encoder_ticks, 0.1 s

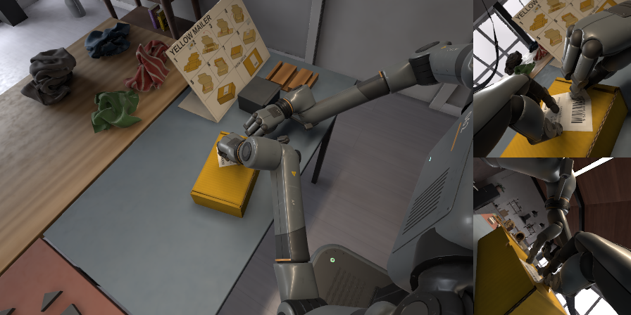R joints 21 53 -57 84 0 44 28, 542 -99 97, 44 68 -59, 1 65 76, 0, tips 16 41 123, 24 50 124, 6 45 63, -14 43 56. L joints 19 12 -48 101 -8 -68 42, 546 -37 90, 14 -3 -99, -95 28 -15, 7, tips 16 -30 124, 25 -62 125, 6 -44 75, -13 -40 67. Torso joints 731. Base. Camera 230 311 794, 37 -41 -83, -83 -55 -10
2288,2648,1397,3003,2053,2551,2368,0,16,41,123,24,50,124,6,45,63,-14,43,56,2260,2183,1504,3196,1961,1272,2526,7,16,-30,124,25,-62,125,6,-44,75,-13,-40,67,731,0,0,2048

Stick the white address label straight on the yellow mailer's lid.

2290,2646,1395,2998,2054,2552,2370,0,23,51,119,23,40,120,6,44,64,-14,43,56,2260,2185,1500,3181,1962,1286,2531,6,17,-31,124,25,-62,125,6,-44,75,-13,-40,67,730,0,0,2048
